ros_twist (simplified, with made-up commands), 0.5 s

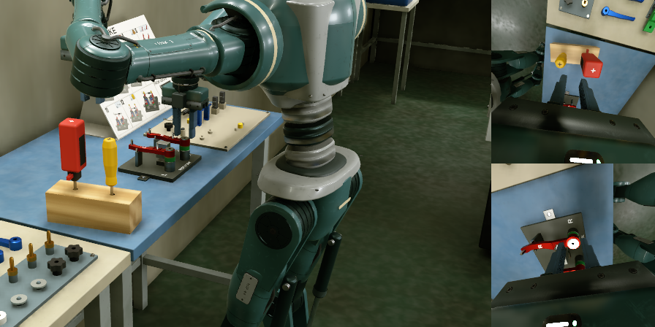R 347 -43 79, 0 0 -100, -99 -17 0, 30. L 314 329 276, 0 0 -100, 99 16 0, 25. Base. Camera -663 1384 734, 46 -80 -39, -86 -52 4

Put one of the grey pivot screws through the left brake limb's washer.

right_twist: {linear: {x: 0.058, y: -0.076, z: 0.042}, angular: {x: 0.00, y: 0.00, z: 0.00}}
right_gripper: {position: 0.023}
left_twist: {linear: {x: 0.000, y: 0.000, z: 0.000}, angular: {x: 0.00, y: 0.00, z: 0.00}}
left_gripper: {position: 0.025}
cmd_vel: {linear: {x: 0.000, y: 0.000}, angular: {z: 0.000}}
